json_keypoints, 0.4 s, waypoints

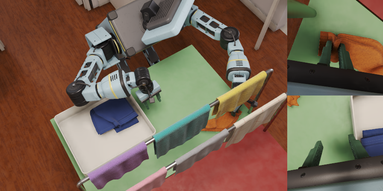R 490 -188 940, 21 12 -97, 1 -99 -12, 59. L 708 183 797, 13 1 -99, 30 -95 3, 17. Base. Camera 1141 -568 2372, -43 22 -87, 52 85 -4
{"right": {"points": [464.8, -201.5, 1056.8, 490.0, -148.2, 945.0, 490.7, -227.1, 935.8]}, "left": {"points": [693.2, 181.7, 915.9, 714.0, 165.3, 797.4, 702.7, 200.6, 796.3]}, "base": [0.0, 0.0, 0.000]}

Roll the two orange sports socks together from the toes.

{"right": {"points": [465.4, -201.4, 1056.5, 490.6, -148.1, 944.7, 491.3, -227.0, 935.5]}, "left": {"points": [694.9, 178.0, 910.9, 714.1, 164.8, 792.3, 705.2, 192.9, 791.4]}, "base": [0.0, -0.2, 0.000]}
